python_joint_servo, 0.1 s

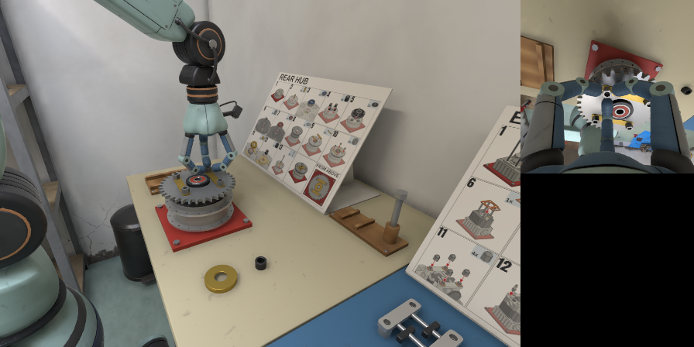R joints -8 -12 122 -2 58 114, 311 43 94, 0 0 -100, -26 -97 0, 17, tips 0 -17 132, 14 8 132, -14 8 133. Torso joints 126. Base. Camera 108 -483 345, 49 76 -42, 84 -54 1
arm.servo_j([-0.145, -0.211, 2.135, -0.035, 1.011, 1.993])
arm.gripper.move(0.017)
arm.move_thumb(0.000, -0.017, 0.132)
arm.move_index(0.014, 0.008, 0.132)
arm.move_middle(-0.014, 0.008, 0.133)
torso.move(0.126)
base.move(0.000, 0.000, 0.000)

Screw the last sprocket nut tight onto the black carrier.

arm.servo_j([-0.145, -0.211, 2.135, -0.035, 1.012, 1.488])
arm.gripper.move(0.019)
arm.move_index(0.015, 0.008, 0.132)
arm.move_middle(-0.015, 0.009, 0.133)
